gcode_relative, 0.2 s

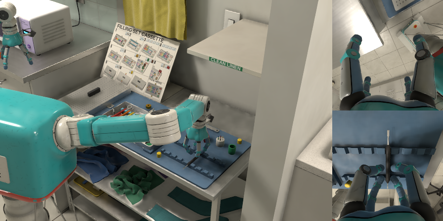R 323 -601 807, 1 0 -100, -89 -45 -1, 24, tips 0 -19 123, 19 0 123, 0 19 123, -19 0 124. L 410 249 1010, 0 0 -100, 0 -100 0, 126, tips 0 73 123, 73 0 123, 0 -73 123, -73 0 123. Base. Camera -861 -922 1789, 78 29 -55, 35 -94 0

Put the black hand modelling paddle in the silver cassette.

T1 G91 G1 X0.3 Y1.0 Z-0.3 A0.0 B0.0 C0.0 S24.0
